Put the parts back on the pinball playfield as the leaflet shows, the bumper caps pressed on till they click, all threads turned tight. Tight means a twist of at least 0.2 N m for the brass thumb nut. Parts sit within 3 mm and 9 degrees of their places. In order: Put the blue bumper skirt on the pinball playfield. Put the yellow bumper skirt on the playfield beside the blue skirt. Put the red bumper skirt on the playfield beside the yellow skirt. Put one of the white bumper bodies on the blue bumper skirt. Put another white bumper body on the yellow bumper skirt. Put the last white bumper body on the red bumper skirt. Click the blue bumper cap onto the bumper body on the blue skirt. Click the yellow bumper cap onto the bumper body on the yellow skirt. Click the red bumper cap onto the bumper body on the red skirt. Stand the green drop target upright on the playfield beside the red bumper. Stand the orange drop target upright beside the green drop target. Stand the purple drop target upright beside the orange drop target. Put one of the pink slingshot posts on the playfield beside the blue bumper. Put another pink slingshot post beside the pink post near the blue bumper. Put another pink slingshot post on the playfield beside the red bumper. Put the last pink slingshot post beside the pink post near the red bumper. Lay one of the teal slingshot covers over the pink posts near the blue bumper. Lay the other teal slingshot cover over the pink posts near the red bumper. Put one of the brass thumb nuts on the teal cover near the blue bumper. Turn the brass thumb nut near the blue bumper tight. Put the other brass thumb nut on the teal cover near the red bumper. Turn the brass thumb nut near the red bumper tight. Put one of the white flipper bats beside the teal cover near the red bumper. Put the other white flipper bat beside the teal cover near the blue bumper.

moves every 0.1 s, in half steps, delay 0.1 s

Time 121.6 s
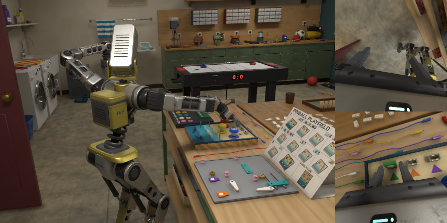C519 R609671689570570511515500401043e549616616 L397601738500600500576500435110e346558688

R500492500
R500480500
R497460490498500501500
R492442475498500504500
R485440449499500508500
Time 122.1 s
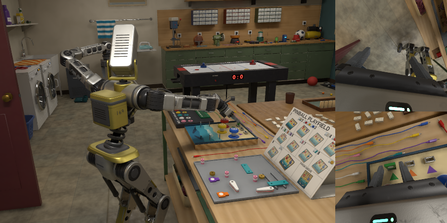C519 R609665688570571511515500401043e551614615 L397601738500600500576500435110e346558688

R476460420499500511500
R470484401498500513500e529478393
R467502394498500513500
R465510392496500514500
R467512391497500515500
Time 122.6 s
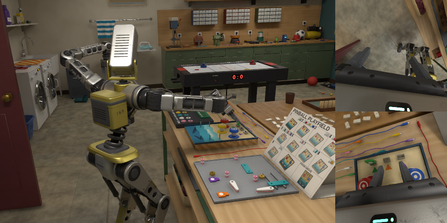C519 R601658665562578510516500401043e559607591 L396601738500600500576500435110e347558688

R468512393497500515500
R465512392496500514500
R465512392496498514500
R465514392497500515500
R467514394497500515500
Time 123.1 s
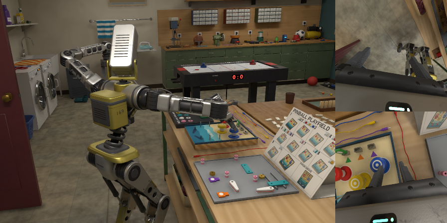C519 R592661636552585509516500401043e556605562 L396601738500600500576500435110e347558688

R467512394496500514500
R467510394498500513497
R467510394499500514500
R467510394497500515500
R467510394496500514500e432474427
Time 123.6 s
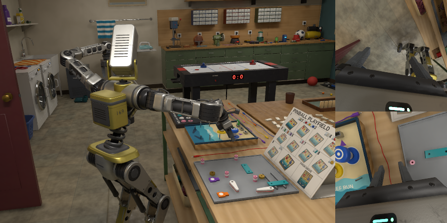C519 R583663607540591507517501401040e543599537 L396601738500600500576500435110e347558688

R467510394496500514500e423476429
R467510394498500513500
R467510394498498513500
R467510394496498514500
R467510394497500515500e422476464
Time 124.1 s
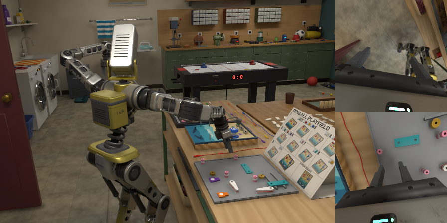C519 R574666578529596505518500402040e522591519 L396601738500600500576500435110e346558688

R467508394497500515500e426480472
R467508394498500513500e431478481
R467510394498500513500e434480485
R467508394496500514500e444484490
R467508394496498514500e448488492
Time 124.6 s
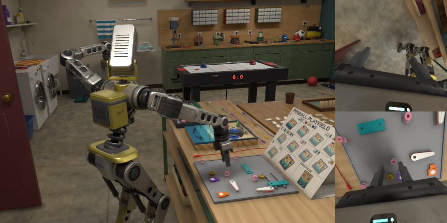C519 R565669549516599503517501401040e502585512 L396601738500600500576500435110e346558688

R467508394496498514500e455492494
R467508394498500513500e462496496
R466510400498500513500e470502496
R470514407496498511500
R477518430498498510500
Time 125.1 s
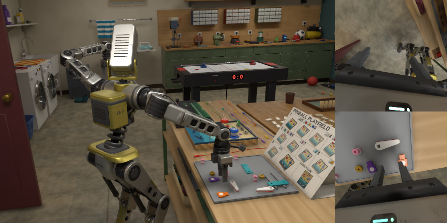C519 R556671521504600501518501402040e491583511 L396601738500600500576500435110e346558688

R487522461498500507500
R497520484
hold
hold
hold
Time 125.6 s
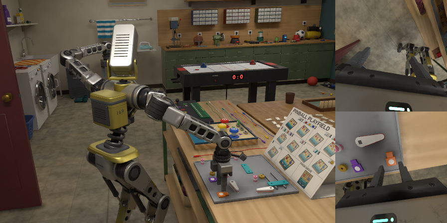C519 R553675513500600500518500402040e491585510 L396601738500600500576500435110e346558688

hold
hold
R508502501
R518504503498502501496
R528514505498504501500
R532526504500504500500
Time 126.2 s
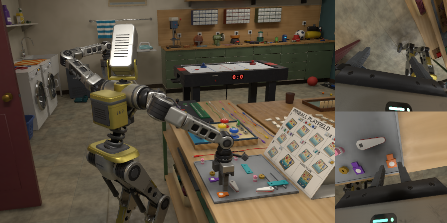C519 R556676513500600499517500401036e493585510 L396601738500600500576500435110e346558688

R521536503
R507540502e518524500
R501530502500500500500
R500516500
R499506498
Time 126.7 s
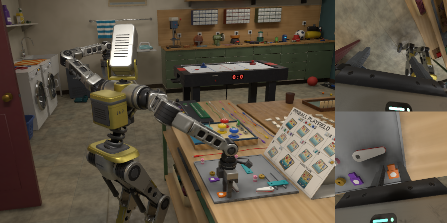C519 R560684514500600500516500401036e499590511 L396601738500600500576500435110e346558688

hold
hold
R500500500500500500476
hold
hold
hold
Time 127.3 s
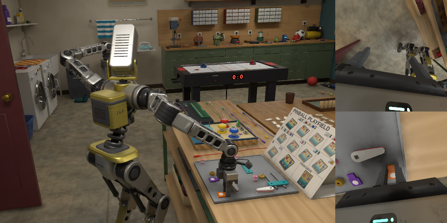C519 R560685514500600500516500401019e500590511 L396601738500600500576500435110e346558688

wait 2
R501490502500502500490
R501480502500508500500
R508472503500518500500
R517470507500528500500
R529476512500534500500
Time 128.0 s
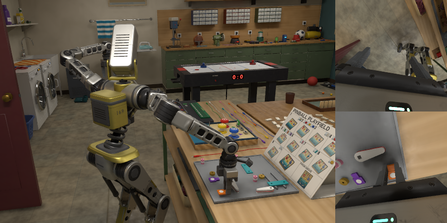C519 R561681514500600500509500400019e499588511 L396601738500600500576500435110e346558688

R539484514500538500500
R544492517500538500500e536508508
R546496516500538500500e536514508
R547498518500538500500
R547500518500538500500
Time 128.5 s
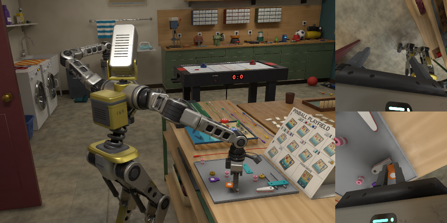C519 R571677518500600500475500403019e507589513 L397601738500600500576500435110e346558688

R545502519500538500500
R544504517499538498500
R543508516499540498500
R541514517500538500500
R533522514500536500500
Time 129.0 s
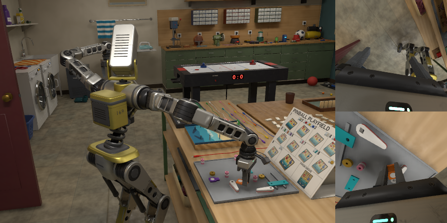C519 R583678523500600500441500419019e519591517 L396601738500600500576500435110e346558688

R523528509500532500500
R514524504500524500500
R506518500500514500500
R500512500
R500506500
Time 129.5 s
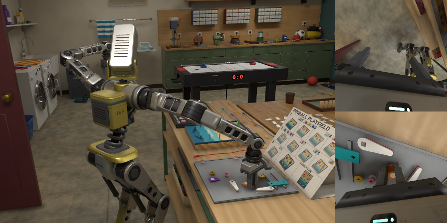C519 R589684525499600500423500436019e526593522 L397601738500600500576500435110e346558688

R500502500500500500500
hold
hold
R500500500500500500512
hold
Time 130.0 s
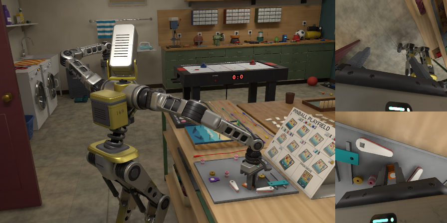C519 R589685525500600500422500437021e527594522 L396601738500600500576500435110e346558688

hold
hold
R498496501
R498486501500496500500e488504492
R500482500501490502500e493502495
R498488501505480503500e499502498
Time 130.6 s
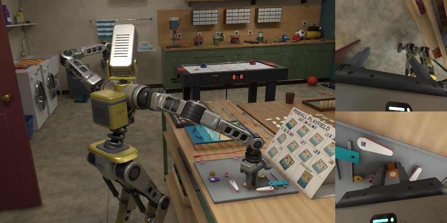C519 R589683525500600500424500435031e526594521 L397601738500600500576500435110e346558688

R498494501505470506500e504508502
R498494501507464508500
R497494503507462508500
R497494503505462506500
R497496503504462507503
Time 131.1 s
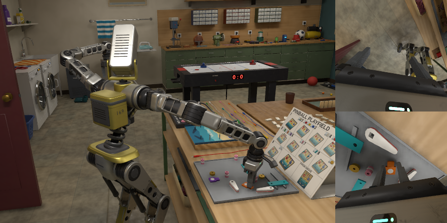C519 R588681526493600505447500415031e526595522 L397601738500600500576500435110e346558688

R496494501503464510500
R496494501503464510500
R496494501504462507500
R496494501502462509500
R496494501501462510500
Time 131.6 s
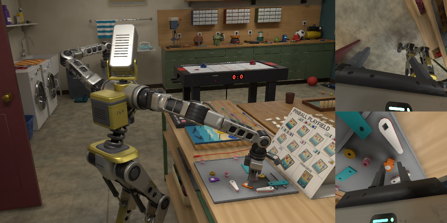C519 R587679526483599504479500402034e530596524 L397601738500600500576500435110e346558688

R497496503501462510503
R494496500499464508500
R494496500499464508503
R496496501499462508500
R496496501498462510500
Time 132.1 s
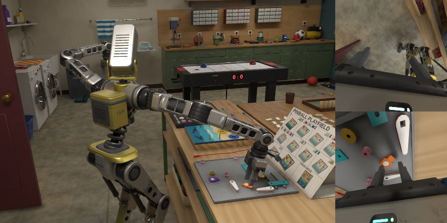C519 R586678526475597496515500401038e533596526 L396601738500600500576500435110e346558688

R496496501498464510500
R496496501497464508503
R494496500497462508500
R496496498495462510500
R497496500494464508500e503504500
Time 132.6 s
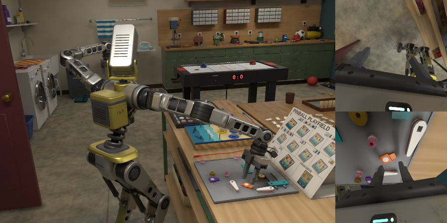C519 R584677526470594484548500413041e535596528 L396601738500600500576500435110e346558688

R497498500494464508500
R497498500495462507500
R497498500494462508504
R497498500492462507500
R498498501494462505500
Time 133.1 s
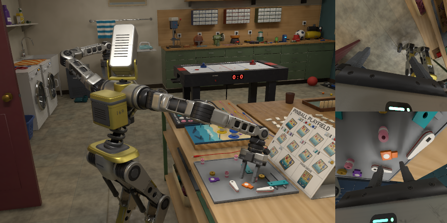C519 R584676526472590468576500435045e535596528 L396601738500600500576500435110e346558688

R498498501493464504500
R500498500491464505500
R500498500491462505500
R500498500493462504503
R500498500491464502500e488500489
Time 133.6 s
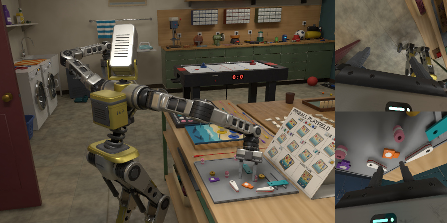C519 R583676526483586453594500466045e534595528 L397601738500600500576500435110e346558688

R501498502491464502500
R500498503491462502500
R501498502490462501500
R503498503490464501500
R503498503492464499500
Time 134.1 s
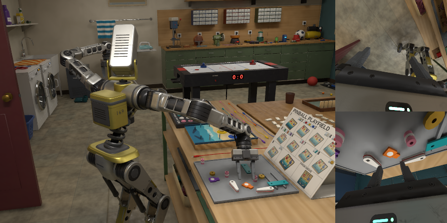C519 R584675527500582442600500500048e531594525 L396601738500600500576500435110e346558688

R501498504492462499500
R501500504490462498500
R503500503490464498500
R504500505492464497500
R502500506492462497500e482494489
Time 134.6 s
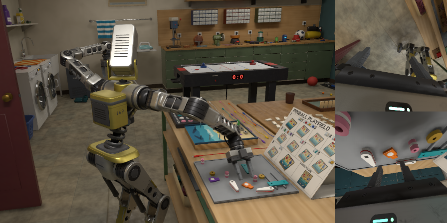C519 R584675528522576439594500535048e528591523 L397601738500600500576500435110e346558688

R502500506492464497500
R504502505493466495500
R503502503495474497500
R501502502497482497500
R501500502499490498500
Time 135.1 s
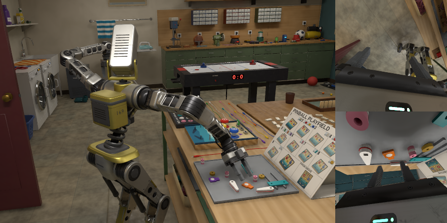C519 R585675529543571444579500561048e525588521 L396601738500600500576500435110e346558688

R500500500
hold
hold
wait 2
R500510500
R500520500
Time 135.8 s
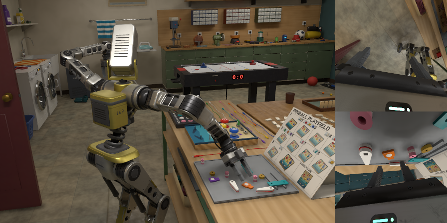C519 R585675529545571445578500563048e524588521 L396601738500600500576500435110e346558688

R500530500
R499534498
R500528500
R500516500
R500506500
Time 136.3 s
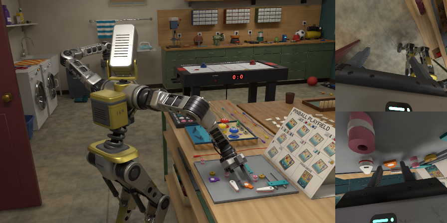C519 R585683529545571445577500563048e528590523 L397601738500600500576500435110e346558688

R500502500
hold
R500500500500500500475
hold
hold
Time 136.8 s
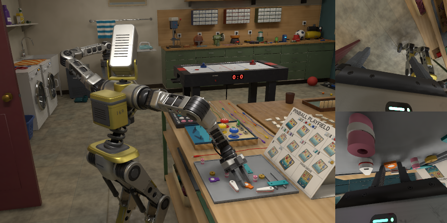C519 R585683529545571445578500563031e529590524 L396601738500600500576500435110e346558688

hold
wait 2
R500488500502500499490
R501476504505502496500
R504464520512508490500
R507458539517514483500e481500487
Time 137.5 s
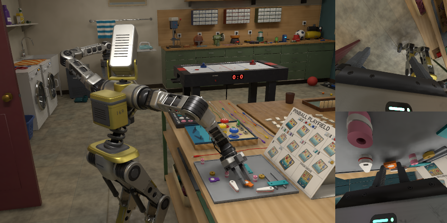C519 R585680530545571446578497562031e527589523 L396601738500600500576500435110e346558688

R513464558520518480500e495512494
R516474574524518479500e508520503
R515484582527518479500
R515486582526520481500
R516486583526520481500
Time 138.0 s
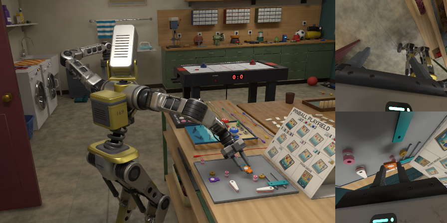C519 R589672548551573454584470545031e527592522 L396601738500600500576500435110e347558688

R516488583527520482500
R516488583527520482500
R515488582527520482500
R515488582528518484500
R515488582528518484500
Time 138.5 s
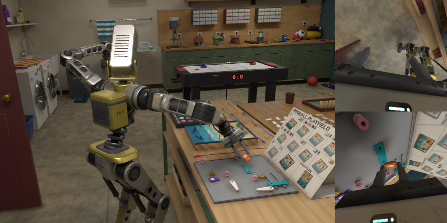C519 R593668571555575463583447518031e537597530 L397601738500600500576500435110e347558688

R516486583528520484500
R516488583529520485500
R515488582531520487500
R515486582531520487500
R515486582531520487500e534504552
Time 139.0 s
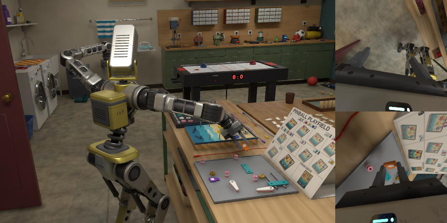C519 R597665593560576473575436486031e546601541 L396601738500600500576500435110e347558688

R515488582529520488500
R516486583531520490500
R514488583531520490500
R514486583531520490500
R515486582532520491500
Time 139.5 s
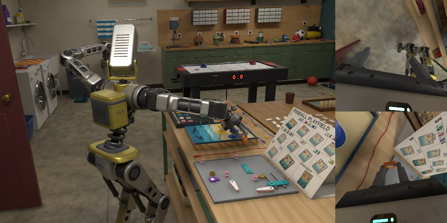C519 R601661616563575483562437454031e554603555 L397601738500600500576500435110e346558688

R515486582532520491500
R515486582530520492500
R515486582532518494500
R514488583532518494500
R514486583532520494500
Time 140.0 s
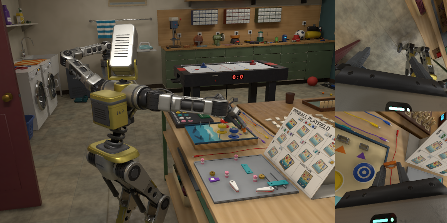C519 R605658638566575493547451427031e558605571 L397601738500600500576500435110e346558688

R514486583533520495500
R515488582533518495500e501504557
R515490582533518495500e499504564
R514498583533518498500
R514512580533518498500
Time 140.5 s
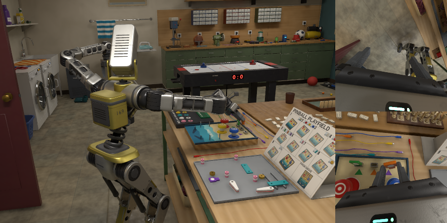C519 R609655661568573503530475408031e559607587 L396601738500600500576500435110e346558688

R512530563530518498500
R508544546528516499500
R504540526521510500500
R501526510513506500500
R500512500
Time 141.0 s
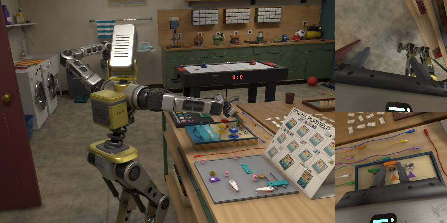C519 R612663674570571511517498401031e556614599 L397601738500600500576500435110e346558688

hold
R500502500500500500500
hold
hold
hold
R500508500
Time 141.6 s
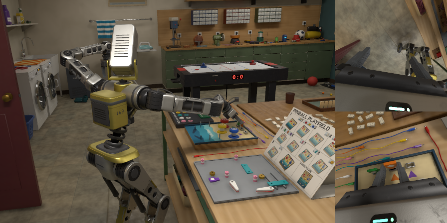C519 R612664674570571511516500401031e556615599 L396601738500600500576500435110e346558688

R500516500503500500500
R498518501
R500516500
R500516500
R500516500
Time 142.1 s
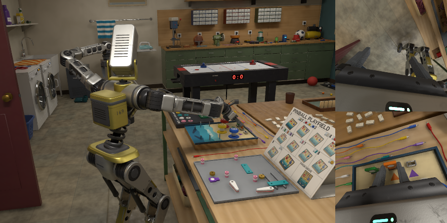C519 R612668674570571512516501401031e556616599 L396601738500600500576500435110e346558688

R500514500
R500512500
hold
R500502500
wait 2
R500502500500502500512
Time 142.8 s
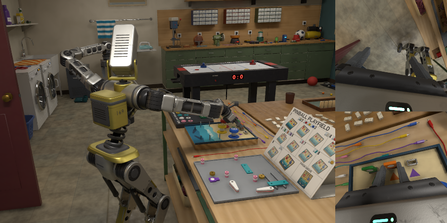C519 R612671675570570512516501401031e555618600 L396601738500600500576500435110e346558688

hold
hold
hold
R500492500
R500482500
R498462494498500501500
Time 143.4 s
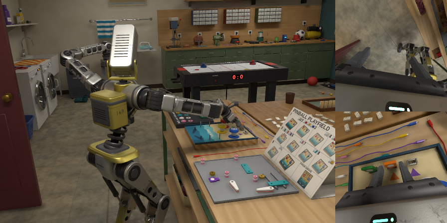C519 R611671675570570511515501401043e555618600 L397601738500600500576500435110e346558688

R491442481498498504500
R482440455499498508500
R471458427499500514500
R461482409497500515500e510474410
R458500402496500517500
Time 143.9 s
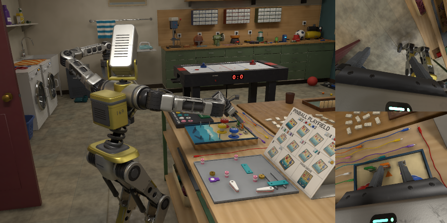C519 R608658665566575511516501401043e558612588 L396601738500600500576500435110e347558688

R458510399496500517500
R458516399497500518500
R456518400497500518497
R456516400497500518500
R456514400496500517500
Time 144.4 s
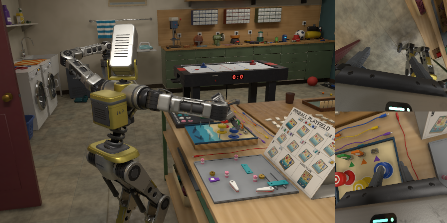C519 R596660639554584509516501401040e556607562 L397601738500600500576500435110e346558688

R459514401496500517500
R458514402497500518500
R456514400497500518500
R456514400496500517497
R458514402496500517500
